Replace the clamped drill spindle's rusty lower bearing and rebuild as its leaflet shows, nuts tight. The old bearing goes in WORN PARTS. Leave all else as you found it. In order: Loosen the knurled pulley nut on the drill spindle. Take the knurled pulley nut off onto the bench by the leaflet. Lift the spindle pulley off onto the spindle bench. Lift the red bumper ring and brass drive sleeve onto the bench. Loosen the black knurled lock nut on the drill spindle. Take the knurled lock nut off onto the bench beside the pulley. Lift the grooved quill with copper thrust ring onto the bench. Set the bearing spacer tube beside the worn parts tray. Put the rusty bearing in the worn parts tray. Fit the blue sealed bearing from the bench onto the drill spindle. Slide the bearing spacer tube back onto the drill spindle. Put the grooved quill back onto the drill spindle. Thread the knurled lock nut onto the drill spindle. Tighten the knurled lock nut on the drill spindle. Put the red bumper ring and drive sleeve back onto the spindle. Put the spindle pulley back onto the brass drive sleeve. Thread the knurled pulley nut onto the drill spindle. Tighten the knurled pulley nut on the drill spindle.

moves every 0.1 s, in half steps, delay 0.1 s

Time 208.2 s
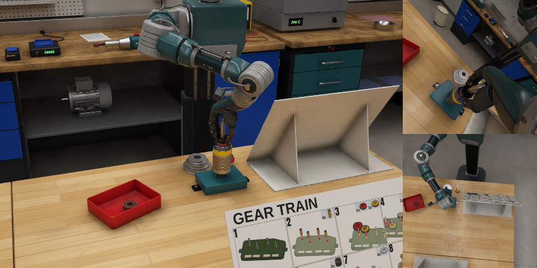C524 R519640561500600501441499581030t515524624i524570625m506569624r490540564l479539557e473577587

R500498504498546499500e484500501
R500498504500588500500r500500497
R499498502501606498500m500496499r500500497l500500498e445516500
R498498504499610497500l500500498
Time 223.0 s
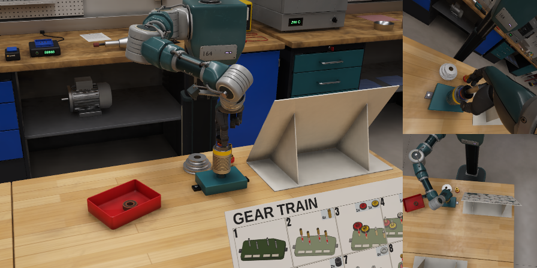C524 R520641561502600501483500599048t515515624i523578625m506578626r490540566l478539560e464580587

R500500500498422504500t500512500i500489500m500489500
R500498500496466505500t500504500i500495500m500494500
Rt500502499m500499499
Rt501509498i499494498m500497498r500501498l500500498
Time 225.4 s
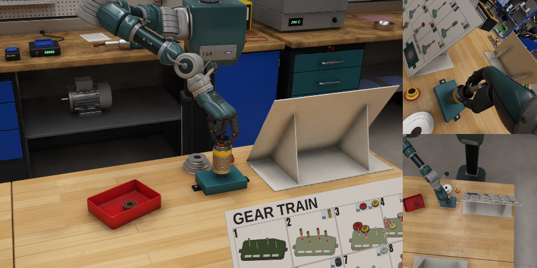C524 R519641561500600501581501441028t514525624i523568625m506567625r489542556l478542551e429558603

R504494506498560499500
R505494504498570499500
R505494504498584499500
R505494504498594499500e570494470
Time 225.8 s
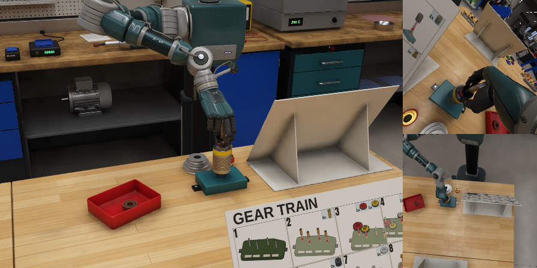C524 R519641561500600501542501409028t514525624i523569625m506567625r489542556l478542551e430563600

R505494503497602501500
R507494503499604502500e598494468
R505494503500604500500e595500473
R505494503500606500500
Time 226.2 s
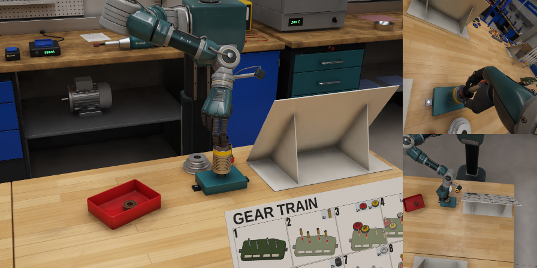C524 R519641561501600501468501405028t512525623i524568625m506567625r489542556l478542551e447562593

R503496504500606500500t510522493r500501500e582518482
R503496504499582502500
R505494503499540502500t515522494
hold
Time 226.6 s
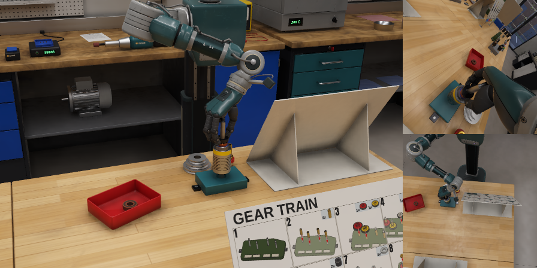C524 R519641561500600500417500444027t509526623i524568625m506568625r490543556l478542551e463565590

hold
R504496502t511517496i498490497m500492497
Rt504506499i499497499m500497499
Rt500499500i500501500m500501500
Rt500499500i500501500m500501500
Rt500498500i500501500m500502500
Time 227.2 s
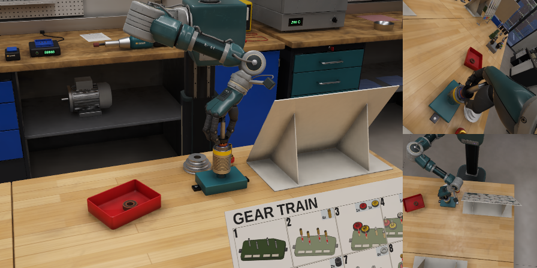C524 R519641561500600500416500445029t508525623i524569625m506568625r490543556l478542551e464565589

Rt500498500i500502500m500502500
Rt501494500i500505500m500505500r500499501l500499501
Rt504494501i500506500m500506500r500500503l500500503
Rt505496501r500498506l501498505
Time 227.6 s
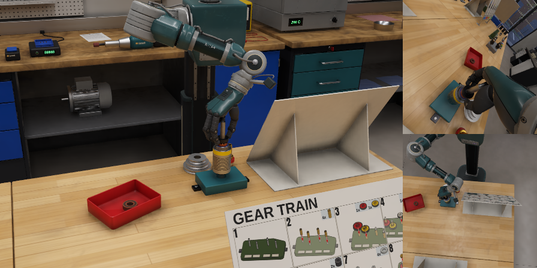C524 R519641561500600500416500445035t508522623i524572625m506572625r490543556l478542551e464565589

Rt505498501m500502500r500499504l501499503
Rr500497504l501498504
Rr500498503
Rr500499503l501499503
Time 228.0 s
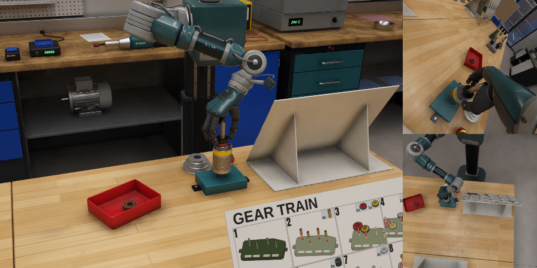C524 R519641561500600500416500445044t514517624i524576625m506577625r490541562l478540556e464565589

Rl500500502
Ri499500500r500500502
Rr500501502
hold
R499500502t501503500i500498500m500497500
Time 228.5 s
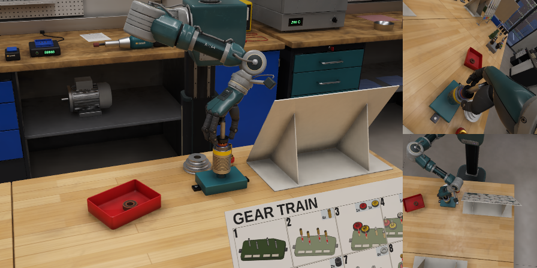C524 R519641561500600500416500445045t514517624i523577625m506576625r490540566l478539559e464565589

Rt501509500i500492500m500492500
Rt500512500i500489500m500488500
Rt500511500i500489500m500489500
Rt500507499i500499500m500499499r500500499
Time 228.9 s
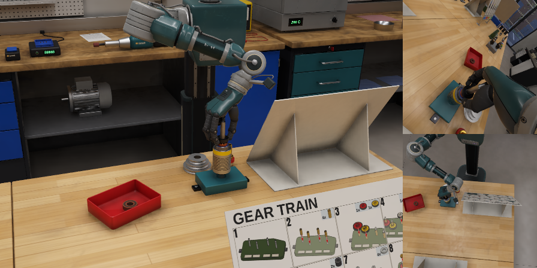C524 R519641561500600500416500445031t515523625i524569625m506569626r490541566l478539559e464565589

Rt502521494i499494498m500493496r500500497l501501498
Rt504534486i498488495m500487493
Rt504535485i498485495m500485493r500500497l501501497
R499498502500504500500t504537485i498480494m499481493r500500497
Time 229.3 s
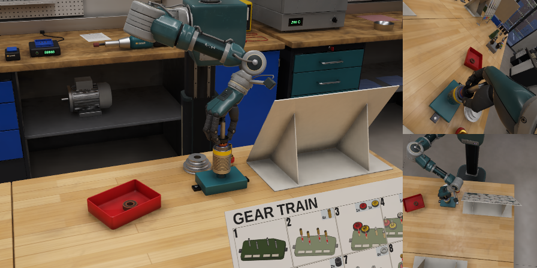C524 R519641561500600500416500445028t515526624i524569625m506569625r490541564l479540558e464565589

R500498500500522500500l500500498
R500498500500542500500m499481493r500500497l500500498e530498499
R499498502500548500500t506538484i497482494l500500498e535488501
R499498502499548502500e536484504
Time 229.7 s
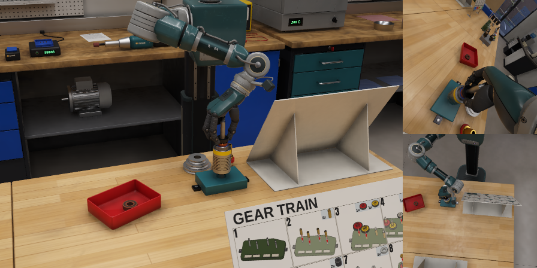C524 R519641561500600500407501464027t510525624i525566625m505568625r490540561l479540555e467565589

R499498502500546500500t512538484m500481492r500501497l500501498e534488503
R499498502500544500500
R499498502500540500500t517537485r500501497l500501498e524500501
R500498500500536500500e522492504
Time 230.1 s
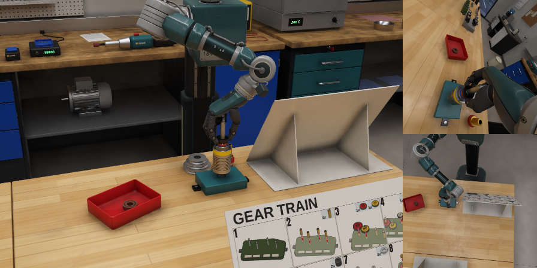C524 R519641561500600500400500495025t506526623i526566625m506568625r490541558l478541553e473563590

R500498500500524500500t519538484r500501499l500501498
R500498500
Rt521538484r500501499
hold
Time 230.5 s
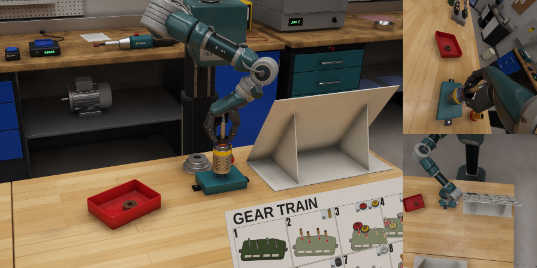C524 R519641561500600501400500508025t506526623i526565625m507568625r490542556l478542551e476562590

Rt517529490i496488496m499485494
Rt505511498i498496499m500495498
Rt498500500i500501500m500501500r500500501
Rt498499500m500501500
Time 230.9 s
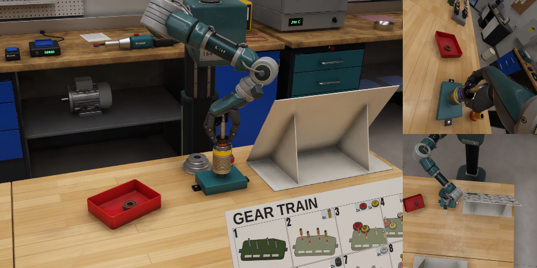C524 R519641561500600501400500508028t507525624i525566625m506569625r490542556l478542550e476562590

Rt499499500i501502500m500502500
Rt501499499i500502500m500502500
Rt503495499i500506500m500506500r500499501l500499501
Rt507490500i499511501m500510500r500498503l500498504
Rt508491501m500507500r500498507l501497504
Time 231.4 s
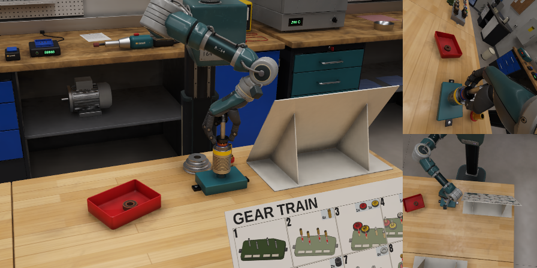C524 R519641560500600500400500509034t506521623i526569625m506572625r490542557l478542551e476562590

Rt506496501i498506500l501498505
hold
Rr500500502
R501496503498498499500t501501500r500500502l500500502
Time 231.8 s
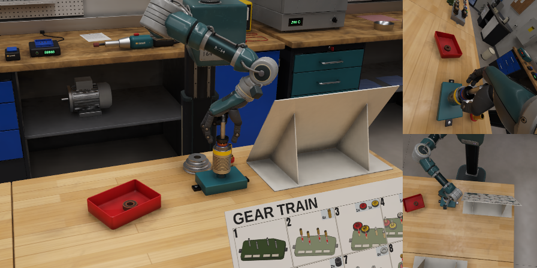C524 R519641560500600500400500509050t514514624i524578625m506579626r490540564l479539556e476562590

R501480503498486499500
R501458503500468500500l500500502
R501434503499444502500r500500501l500500502e477448515
R503416504499422502500e462434524
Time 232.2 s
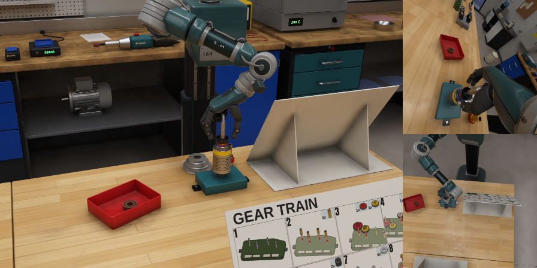C524 R519637560500600500400500497049t515515624i524579625m506579626r490540565l478539558e474559591

R504412506500410500500e444434528
R503418512500406500500t500498500i500503500m500502499e430446530
R505446527499406502500e426464529
R511476545499406502500m500502500e427482522
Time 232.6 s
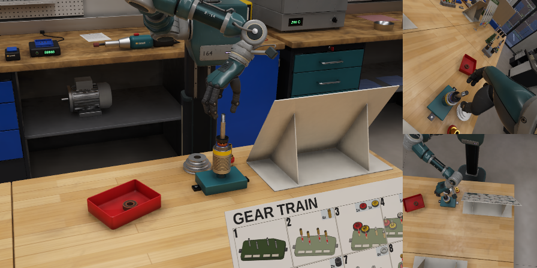C524 R519619561501600500422501437050t515514624i524579625m506579625r490540566l478539560e462545597

R514496558499404502500e424498519
R514506562500404500500e421510517
R515524565500406500500e422526513
R515542565500408500500e431536509
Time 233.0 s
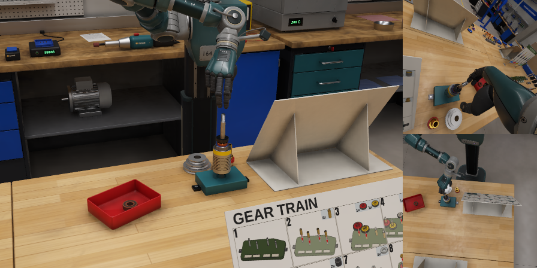C524 R521616572500600500484500401054t514513624i524581625m506581625r490540566l478539560e446543602

R513566560500420500500
R512582553500434500500
R511592545502446501500
R510594538502456501500e491558482
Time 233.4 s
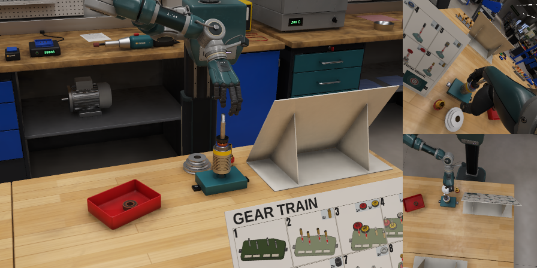C524 R524629585500600499544499410054t514513624i524581625m506581625r490540566l478539560e435552602

R508588530500468500500e500554482
R505578522500478500500e497552483
R502562514500488500500e500546487
R501546507e503532490
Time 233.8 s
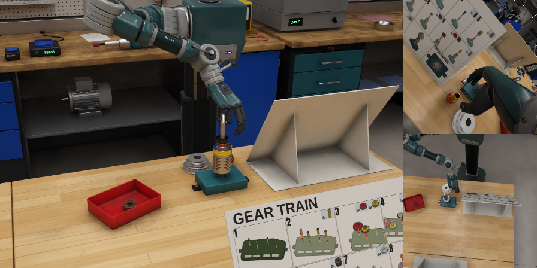C524 R525648592500600500566500425054t514513624i524581625m506581625r490540566l478539560e435564598

R503526504e501518494
hold
hold
R501498503500500500500
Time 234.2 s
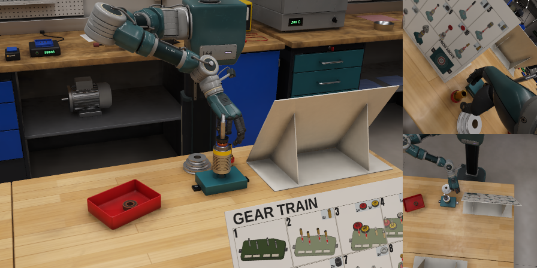C524 R526654592500600500567500426054t514513624i524581625m506581625r490540566l478539560e436569596

R499502502
R498516499
R498534499
R499548502
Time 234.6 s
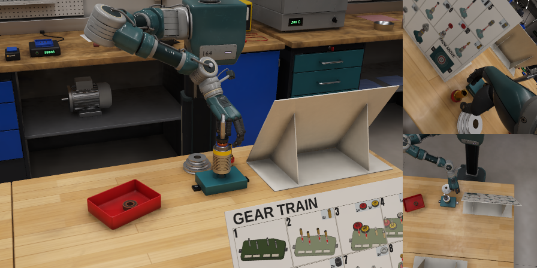C524 R525657592500600500567500426054t514513624i524581625m506581625r490540566l478539560e435570596

R501552503
R501552503
R502548501e507534495
R501536503e506522496
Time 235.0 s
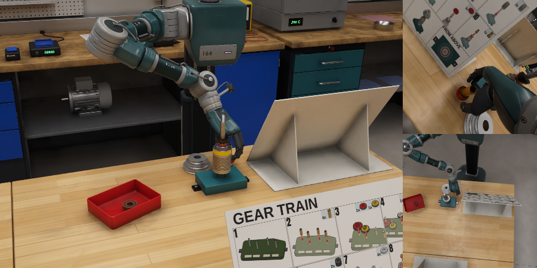C524 R525668592500600500567500426054t514513624i524581625m506581625r490540566l478539560e436579594

R501524503
hold
R501502503
hold
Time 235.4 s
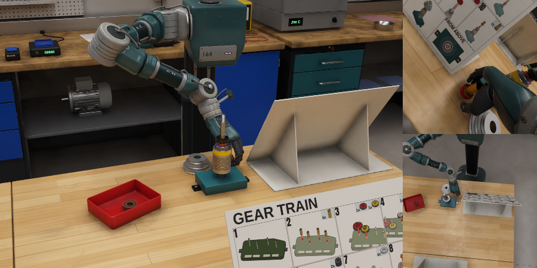C524 R525673592500600500567500426054t514513624i524581625m506581625r490540566l478539560e438583594

Rt501506500i500494500m500494500
Rt501512500i500489500m500489500
Rt500512500i500488500m500488500
Rt500501500i500499500m500499500
Rt500505499i499499500m500499499r500500499l501500499
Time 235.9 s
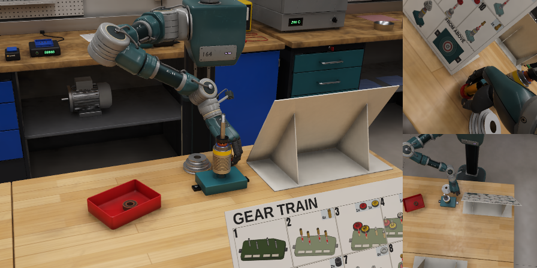C524 R525673592500600500567500426035t515521624i524572625m506571626r490540566l478539560e438583594

Rt501512497i499496499m500496498r500500497l501500497
Rt501516497i499493499m500493498
Rt501514497i499493499r500500497l501500497
Rt501515497i499490498m499492498r500500497l501500497
hold
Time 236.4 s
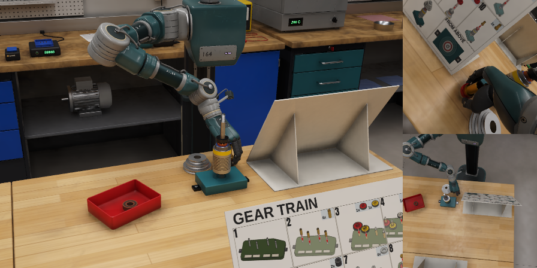C524 R525673592500600500567500426034t515524624i523573625m507572625r491540563l479539556e438583594

Rm500492498r500500497l500500498
Rt501516496r500500497l500500498
hold
R503492504
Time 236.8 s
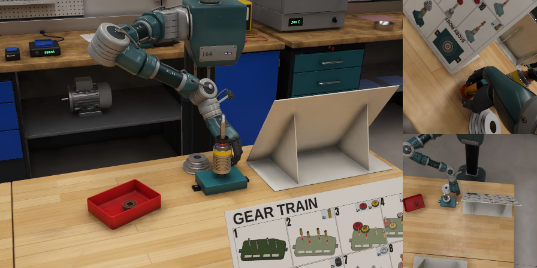C524 R525673592500600500567500426033t515523624i523572625m506571625r491540559l479539553e438583594

R504478502r499501498l500501499
R502458501
R500440500e485450508
R499422497500504500500r500501499l500501499e489440513
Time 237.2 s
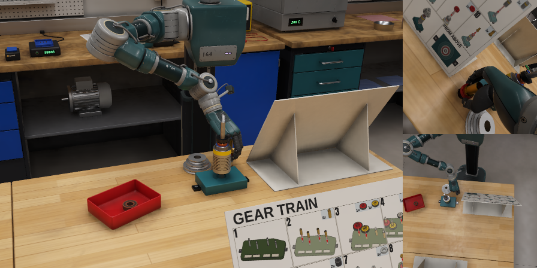C524 R525666592500600500567500426033t515523624i523572625m507571625r490540557l479540552e437580594

R500408491500508500500e485430517
R497402483500510500500e481428524
R498402477500510500500r500502499l500501499e482430527
R496402476502512501500e483436530
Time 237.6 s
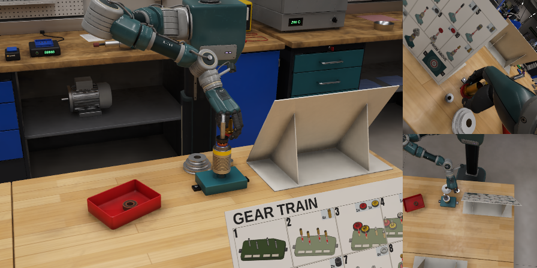C524 R524647588501600500563499422033t515523624i523572625m507571625r490541557l478541551e434565598

R496400476502514501500e485440531
R496404471500514500500e485448531
R494408466500512500500e485456531
R492422456499510502500
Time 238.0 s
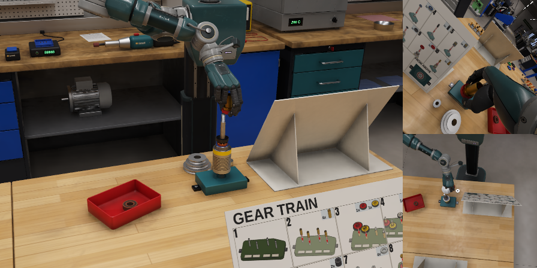C524 R523626582501600500555500416033t515523624i523572625m507571625r490543556l478542551e430552604

R491442445499506502500
R488466434500504500500
R488486429
R490502442e501510494
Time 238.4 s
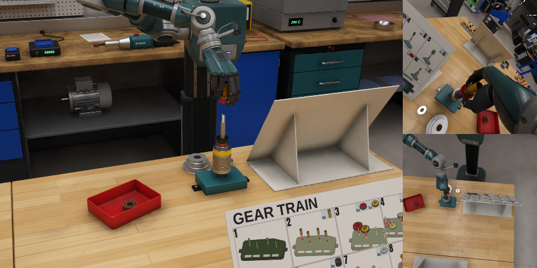C524 R520615568500600500551500414033t515523624i523572625m507571625r490543556l478542551e428548608

R494516466
R500516487
R501508498
hold
